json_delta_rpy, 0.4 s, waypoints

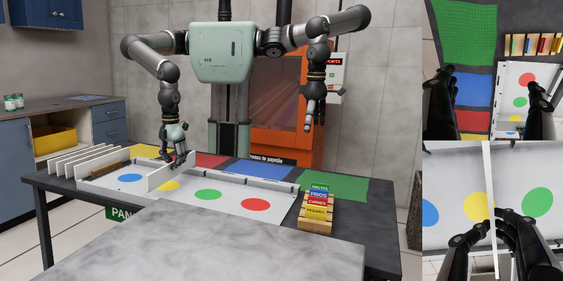R 585 -50 92, -1 5 -100, 19 98 4, 1, tips 0 -10 144, 23 9 146, 0 9 146, -23 9 146. L 467 409 238, 1 -1 -100, 98 -20 1, 126, tips 0 76 145, 23 -74 147, 0 -74 147, -23 -74 147. Base. Camera 1622 367 460, -94 -25 -25, -26 96 1

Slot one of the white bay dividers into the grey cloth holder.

{"right": {"position": {"x": 9.3, "y": 47.2, "z": -9.5}, "rotation": {"roll": 0.2, "pitch": -0.3, "yaw": 0.0}, "grip": 0.00, "thumb": {"thumb_x": 0.0, "thumb_y": 30.8, "thumb_z": -19.8}, "index": {"index_x": 0.0, "index_y": -17.9, "index_z": -8.7}, "middle": {"middle_x": 0.0, "middle_y": -18.9, "middle_z": -9.0}, "ring": {"ring_x": 0.0, "ring_y": -18.9, "ring_z": -9.8}}, "left": {"position": {"x": -0.3, "y": 0.0, "z": -0.5}}, "base": {"forward": 0.0, "left": 0.1, "turn_left": 0.0}}
